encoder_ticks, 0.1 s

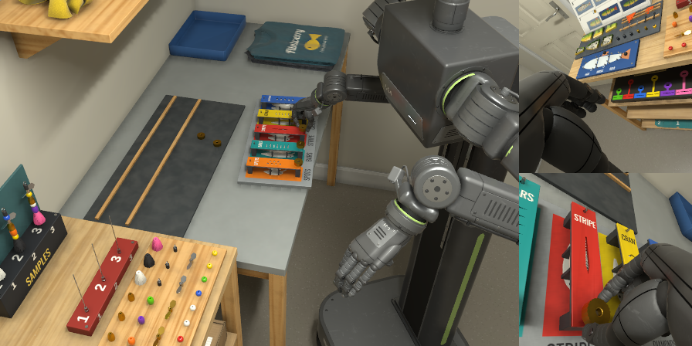R joints -44 -3 28 133 -5 -61 38, 208 -394 886, 0 0 -100, 58 -82 0, 14, tips 12 21 105, 13 56 105, 5 38 53, -8 34 48, -19 34 44. L joints 116 104 -101 136 -109 77 -137, 380 391 1193, 0 0 -100, -99 -17 0, 81, tips 13 10 103, 18 -89 104, 3 -90 105, -11 -90 102, -24 -88 86. Torso joints 861. Base. Camera 698 927 1963, -19 -72 -67, -96 27 -2
1543,2012,2363,3563,1995,1357,2483,14,12,21,105,13,56,105,5,38,53,-8,34,48,-19,34,44,3371,3231,896,3594,808,2924,488,81,13,10,103,18,-89,104,3,-90,105,-11,-90,102,-24,-88,86,861,0,0,2048

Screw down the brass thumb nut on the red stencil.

1422,2195,2348,3537,2195,1505,2353,16,12,19,105,13,59,105,5,38,53,-8,34,48,-18,33,43,3371,3230,897,3596,807,2925,489,81,13,10,103,18,-89,104,3,-90,105,-11,-90,102,-24,-88,86,861,0,0,2048
